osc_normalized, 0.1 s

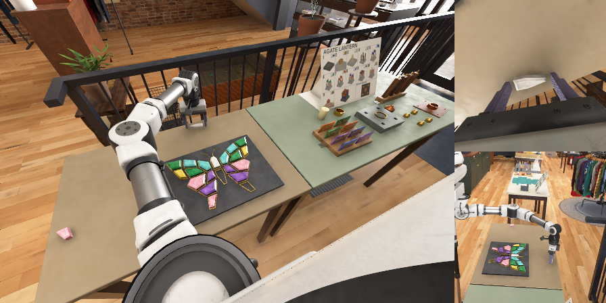R 889 -149 21, 0 0 -100, 22 98 0, 80. Base. Camera 241 -31 573, 59 -26 -76, -40 -92 0

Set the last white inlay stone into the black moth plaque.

[0.000, 0.000, -0.002, 0.000, 0.000, 0.000, 0.11, 0.000, 0.000, 0.000]
